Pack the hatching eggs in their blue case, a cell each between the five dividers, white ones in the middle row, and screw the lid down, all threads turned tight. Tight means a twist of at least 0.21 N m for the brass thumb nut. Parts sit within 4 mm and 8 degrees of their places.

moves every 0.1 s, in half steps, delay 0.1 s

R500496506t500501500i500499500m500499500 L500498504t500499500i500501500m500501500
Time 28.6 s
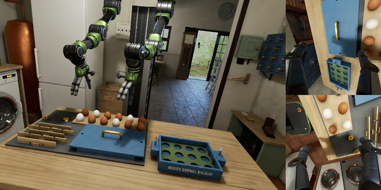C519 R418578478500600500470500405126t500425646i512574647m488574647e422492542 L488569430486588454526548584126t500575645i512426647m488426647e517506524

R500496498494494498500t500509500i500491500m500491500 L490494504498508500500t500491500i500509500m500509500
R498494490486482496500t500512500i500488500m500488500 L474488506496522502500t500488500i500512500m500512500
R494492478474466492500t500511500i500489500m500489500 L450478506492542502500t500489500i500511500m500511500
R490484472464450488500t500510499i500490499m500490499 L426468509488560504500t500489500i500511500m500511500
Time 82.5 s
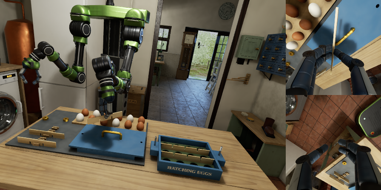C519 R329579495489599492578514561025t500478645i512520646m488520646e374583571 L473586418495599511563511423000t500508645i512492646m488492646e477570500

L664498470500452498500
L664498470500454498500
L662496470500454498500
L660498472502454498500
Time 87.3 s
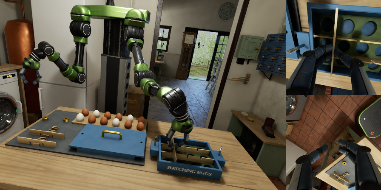C519 R329579495489599492578514561025t500478645i512520646m488520646e374583571 L550608402490599507599511491000t500508645i512492646m488493646e508551481

hold
hold
hold
hold
L500498504494500500500
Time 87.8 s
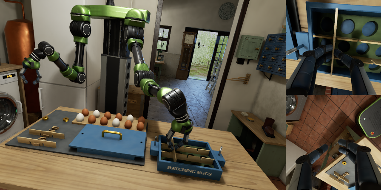C519 R329579495489599492578514561025t500478645i512520646m488520646e374583571 L550608402490599507599511490000t500508645i512492646m488493646e508551481

L500498506490500500500
L502498508488500500500
L500500508490500500500
L500504508
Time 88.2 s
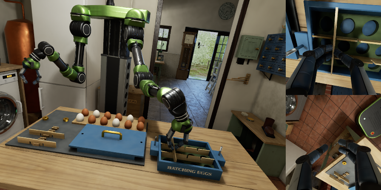C519 R329579495489599492578514561025t500478645i512520646m488520646e374583571 L550608402490599502599511490000t500508645i512492646m488493646e507555484

L498508504
hold
hold
L500500504
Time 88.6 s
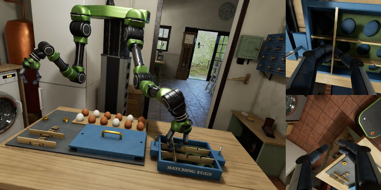C519 R329579495489599492578514561025t500478645i512520646m488520646e374583571 L550610403489599500599511490000t500508645i512492646m488493647e507555485

L500498504
hold
hold
L498506502
L498516502
